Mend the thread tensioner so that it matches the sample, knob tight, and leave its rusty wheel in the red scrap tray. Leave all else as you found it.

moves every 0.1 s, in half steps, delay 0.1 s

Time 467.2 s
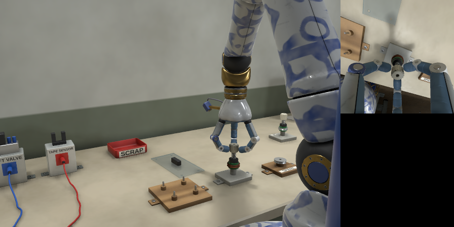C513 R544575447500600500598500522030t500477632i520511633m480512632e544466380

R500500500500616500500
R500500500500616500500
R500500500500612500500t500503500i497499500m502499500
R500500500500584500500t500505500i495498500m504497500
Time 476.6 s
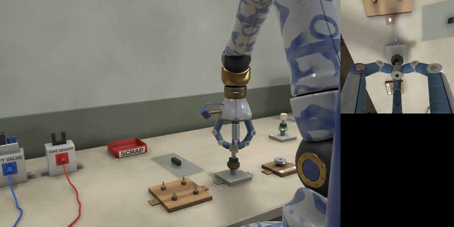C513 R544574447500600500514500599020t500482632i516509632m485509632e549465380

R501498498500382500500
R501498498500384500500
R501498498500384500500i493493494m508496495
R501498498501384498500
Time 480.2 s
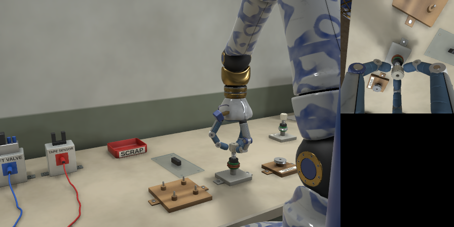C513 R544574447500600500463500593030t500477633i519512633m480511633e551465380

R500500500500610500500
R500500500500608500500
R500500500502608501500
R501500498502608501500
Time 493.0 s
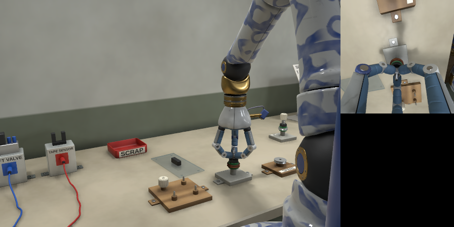C513 R544580447500600500476500403008t500488631i510505631m489506631e560467384

Rt500502499
Ri496499498
hold
R500488500
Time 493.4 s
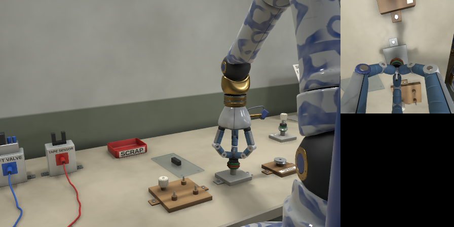C513 R544580447500600500476500403008t500488631i510505631m489506631e560467384

R500472500
R500460500
R500454500
R493456495500502500500
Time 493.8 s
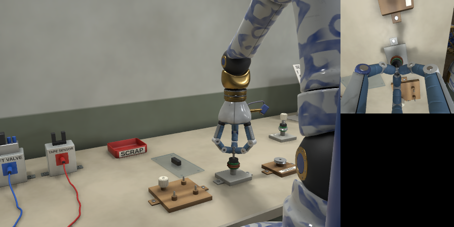C513 R544575447500600500476500403008t500488631i510506631m489506631e560466382

R482464485500504500500
R460478470500506500500
R439492452499510502500
R424504441499514502500
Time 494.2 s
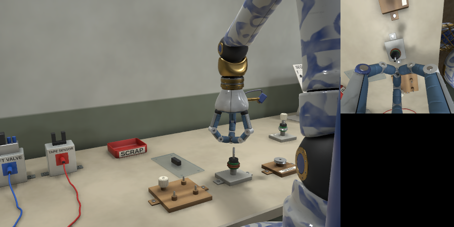C513 R541568445500600500474500403008t500488631i510506631m489506631e558463376

R420512436498514499500t500503498i496497497
R418518435498514499500t500504498i495497496m505496496
R417522437499514502500i494497496m506496496
R419526438499516502500t500505498
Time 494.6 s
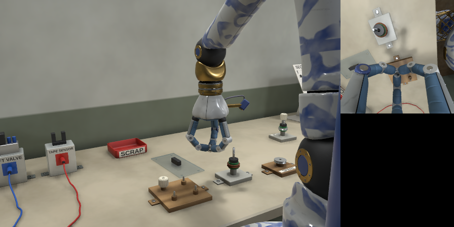C513 R523570431501600500464500407008t500488631i510505631m489506631e554462370

R421530439499516502500i494497496
R428538442499514502500m507496495
R437544451499510502500t500504497
R457546467499506502500
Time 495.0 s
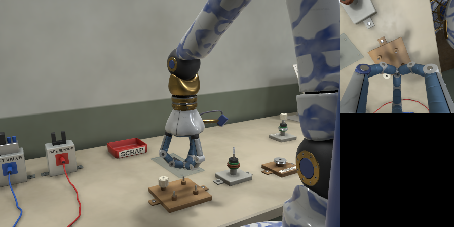C513 R507576419500600500454500411008t500488632i510505631m489506631e549462371

R479542485
R495528497
R501512498
hold
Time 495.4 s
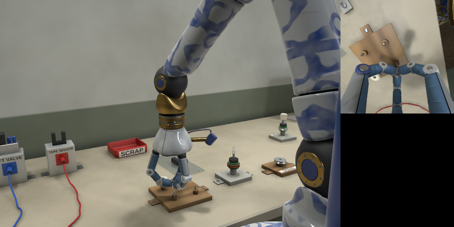C513 R501584414500600499452499412008t500488631i510505631m489506631e545465376

hold
hold
R502500501
R502504501
R503508502
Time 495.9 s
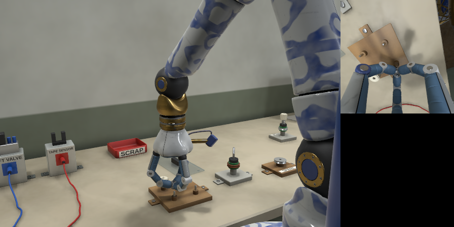C513 R501585414500600499452499412008t500488631i510505631m489506631e545465376

R502510501
R502510501
R500512500
R500512500
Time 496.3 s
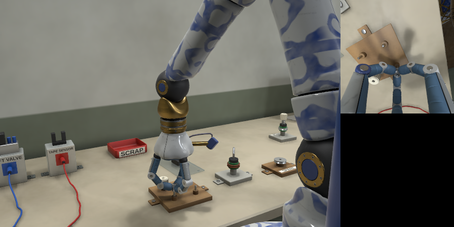C513 R502587414500600499452499412008t500488631i510505631m489506631e545465377

R500512500
R500510500
R500508500
hold
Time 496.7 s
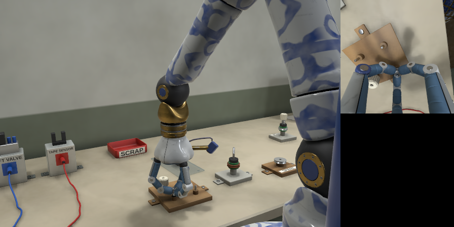C513 R502589414500600499452499412008t500488631i510505631m489506631e544466379

R501502498
hold
R500500500
hold
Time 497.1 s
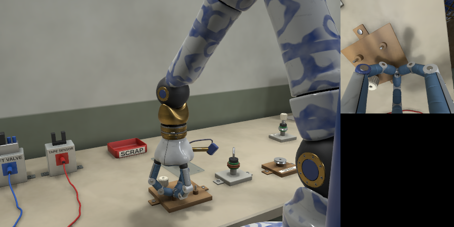C513 R502590414500600499452499412008t500488631i510505631m489506631e544466379

hold
R500502500
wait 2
Rt500503498i495497497m505496496
Rt500501500i498499499m502498499
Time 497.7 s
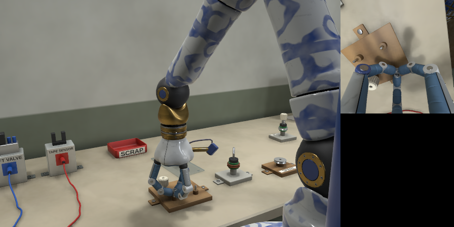C513 R502590414500600499452499412008t500488631i510505631m489506631e544466380

Rt500499500i500501500m500501500
Rt500499500i501501500m499501500
Rt500498500i502501500m498501500
Rt500498500i502501500m498501500
Rt500497500i503502500m497502500
hold
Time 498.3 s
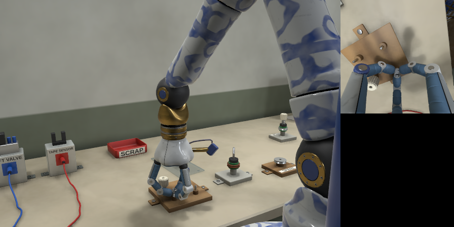C513 R502590414500600499452499412013t500485632i512506631m487507631e544466380

Rt500498501i503502501m498501501
Rt500498501m499501501
R499498502m499501501
R500484500
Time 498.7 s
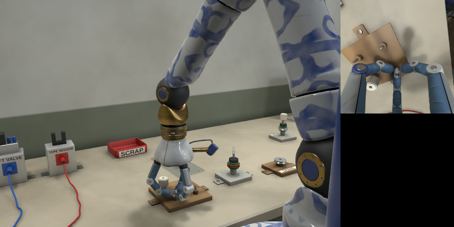C513 R502590414500600499452499412019t500482632i515509632m485508632e544466380

R500468500t500498500i502501500m498501500
R505452503t500495500i504503500m496503500
R512444511
R532440525500496500500
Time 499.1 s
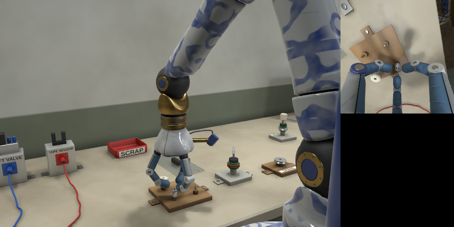C513 R502583415500600500452500412026t500479632i518510632m482510632e546464376

R553442540500490500500
R568450553500486500500
R575460560501486498500
R578470563500486497500
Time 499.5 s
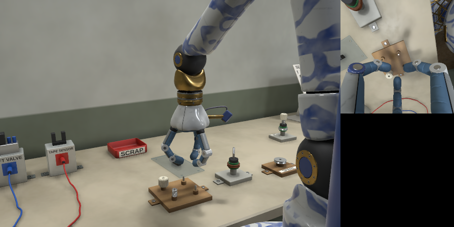C513 R514572423499600500458499409030t500477632i519512632m480512632e552462369

R580476564500486497500
R582484565501486498500
R580490564501486498500
R578500560500486500500
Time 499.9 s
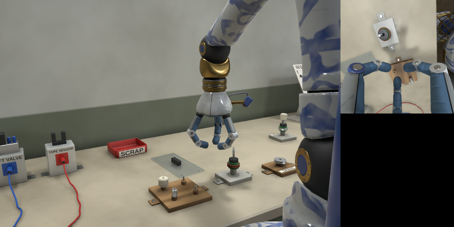C513 R528568435500600500467500406030t500477632i519512632m480512632e555462371

R571510555500488500500
R551524538501492498500
R528534522501494498500
R509542509
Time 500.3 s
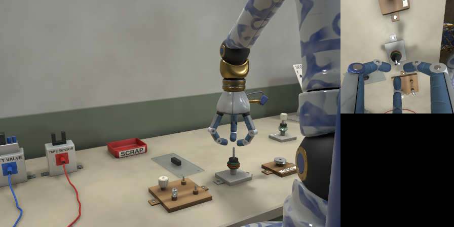C513 R542570446499600499475499403030t500477632i520512632m480512632e559464379

R503546502
R500544500
R498538499
R498524499
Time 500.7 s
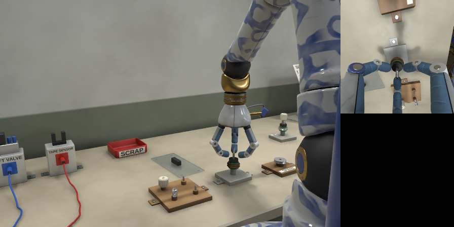C513 R544580447500600499476499403030t500477632i520512632m480512632e560467384

hold
hold
Rt500503500i499499500m501499500
Rt500506500i496498500m504497500
hold
